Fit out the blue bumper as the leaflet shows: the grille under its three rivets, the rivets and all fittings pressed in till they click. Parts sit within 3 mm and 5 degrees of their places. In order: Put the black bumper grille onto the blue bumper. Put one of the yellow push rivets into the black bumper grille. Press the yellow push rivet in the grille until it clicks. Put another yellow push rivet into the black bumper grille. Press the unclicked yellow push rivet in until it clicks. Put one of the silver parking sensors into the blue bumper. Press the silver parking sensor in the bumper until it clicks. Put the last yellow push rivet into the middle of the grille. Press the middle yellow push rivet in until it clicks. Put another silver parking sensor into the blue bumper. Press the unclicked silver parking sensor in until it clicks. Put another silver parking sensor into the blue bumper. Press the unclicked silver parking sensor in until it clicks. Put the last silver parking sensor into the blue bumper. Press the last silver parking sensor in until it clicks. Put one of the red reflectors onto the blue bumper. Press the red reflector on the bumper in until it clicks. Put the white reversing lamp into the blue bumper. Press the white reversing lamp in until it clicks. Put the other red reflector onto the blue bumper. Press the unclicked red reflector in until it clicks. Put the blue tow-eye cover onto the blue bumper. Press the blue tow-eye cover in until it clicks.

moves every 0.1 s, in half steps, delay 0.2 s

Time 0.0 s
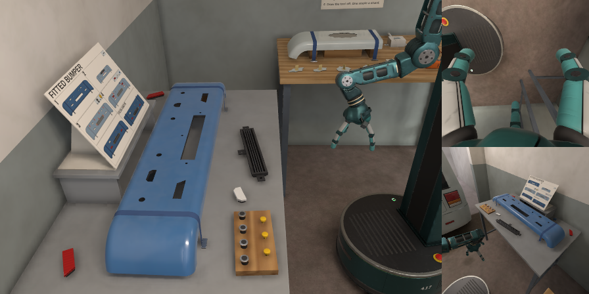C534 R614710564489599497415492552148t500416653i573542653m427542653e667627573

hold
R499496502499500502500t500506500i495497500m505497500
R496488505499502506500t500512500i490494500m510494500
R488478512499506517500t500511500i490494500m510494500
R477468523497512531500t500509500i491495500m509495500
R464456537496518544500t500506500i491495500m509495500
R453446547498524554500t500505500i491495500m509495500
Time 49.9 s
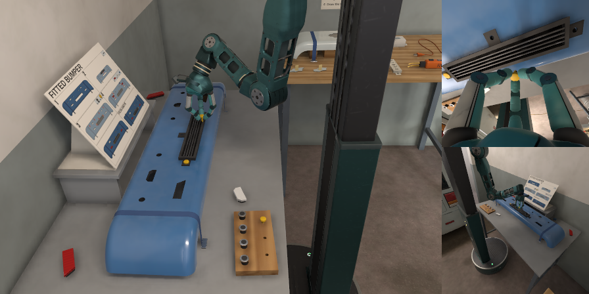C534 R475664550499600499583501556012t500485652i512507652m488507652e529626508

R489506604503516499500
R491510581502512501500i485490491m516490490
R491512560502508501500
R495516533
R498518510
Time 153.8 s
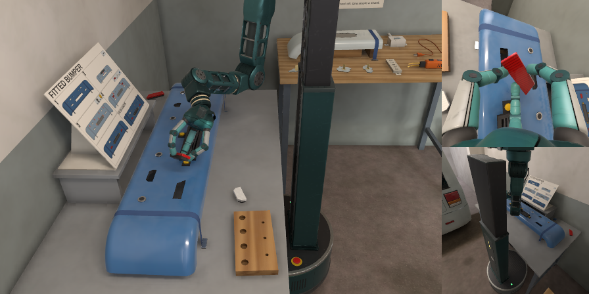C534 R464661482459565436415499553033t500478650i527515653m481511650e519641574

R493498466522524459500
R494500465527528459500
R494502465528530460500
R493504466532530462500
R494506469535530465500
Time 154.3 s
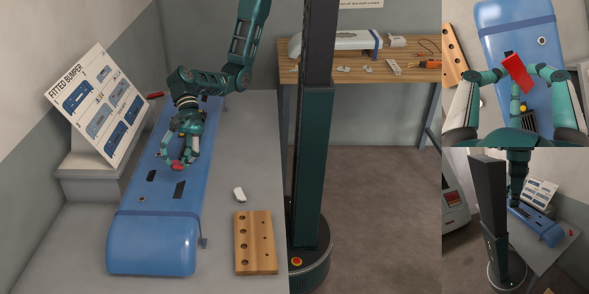C534 R462662473477590462434514573033t500478650i527515653m481511650e506635557

R495508476534526471500
R498510484529518478500
R499514488522512485500
R499516493515508491500
R500516496
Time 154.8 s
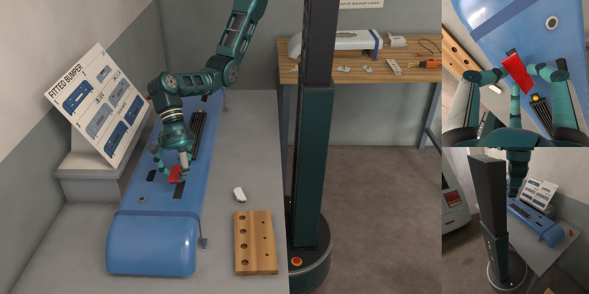C534 R462665467497600495455503589033t500478650i527515653m481511650e495620539

R500516500501502498500
R500510500
R500502500499500502500
R500500500
hold
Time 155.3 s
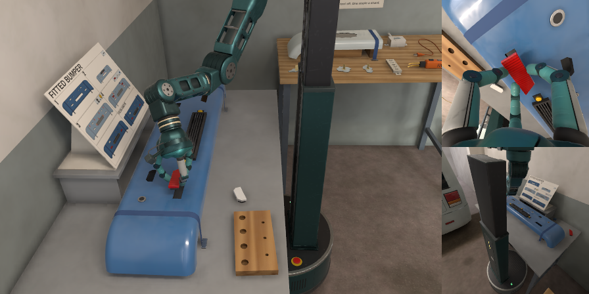C534 R462668466501600500458500591033t500478650i527515653m481511650e493616535

hold
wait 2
R504510502502502501500
R506522501
R504526500502502501500
R502526501499502502500
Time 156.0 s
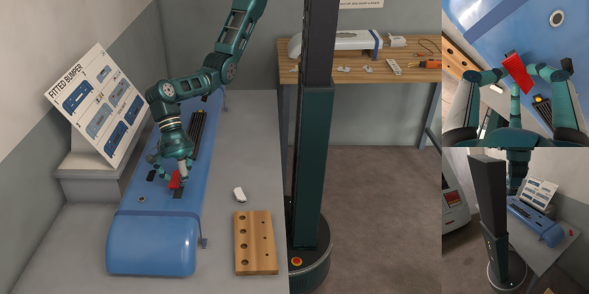C534 R462669466500600500459500591033t500478650i527515653m481511650e494617535

R500520500
R500514500
R498508499
R500506500
R500506500
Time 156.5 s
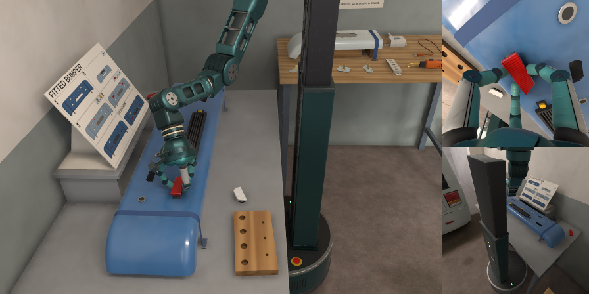C534 R463675466499600501460499592033t500478650i527515653m481511650e495618536

R500506500
hold
R500500500
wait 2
Rt500501500i489494496m503498499
Rt500494501i496498498m496502501
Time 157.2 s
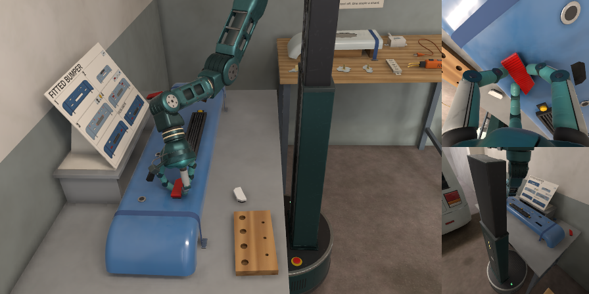C534 R463677466499600500460499592033t500478650i527515653m481511650e495618536

Rt500487502i504502500m488507502
Rt500485502i507504500m486508502
Rt500488501i507504500m487507501
hold
Ri501501500
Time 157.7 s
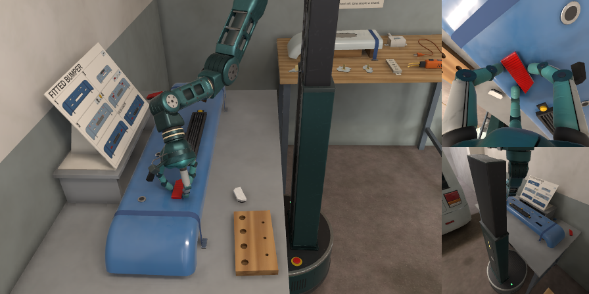C534 R463677466499600500460499592054t500464652i531518653m471517652e495618536

Rt500501500m497502500
hold
R500496500t500503499i497498499m503498500
R502488501501500498500t500506498i492495498m509495498
R504476502t500499500i501500500m501499500
R509474500500500496500t500498501
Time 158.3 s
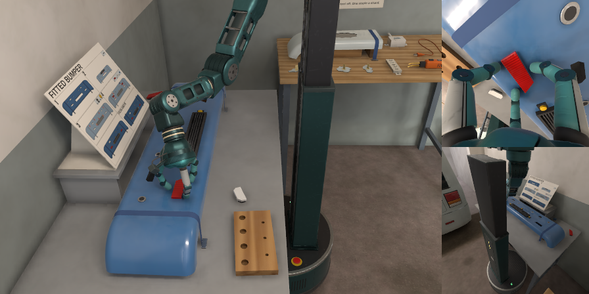C534 R463676466499600500460499592059t500462652i532519652m466520652e495618536

R518484499498500490500
R525494498497500488500
R525502498499500488500
R520506498500500489500
R509510500
